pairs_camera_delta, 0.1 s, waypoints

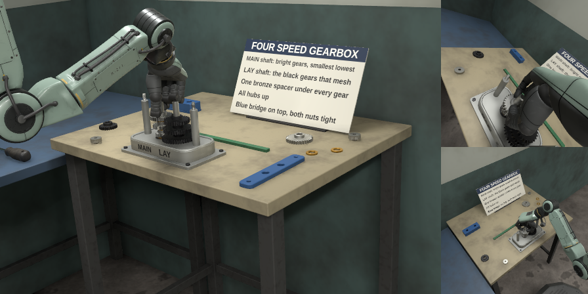R -143 -77 1518, -5 94 34, 23 -32 92, 10, tips 22 35 129, 24 74 131, 8 54 76, -13 51 67. Base. Camera 494, -6 -95 -32

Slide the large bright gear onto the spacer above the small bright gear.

position x=+0 y=+0 z=+0 rotation rx=+0.0 ry=-0.7 rz=-0.4 grip=-10 thumb thumb_x=+2 thumb_y=+11 thumb_z=-5 index index_x=+2 index_y=-10 index_z=-5 middle middle_x=+0 middle_y=+0 middle_z=+0 ring ring_x=+0 ring_y=-1 ring_z=+1 | base forward=+0 left=+0 turn_left=+0.0
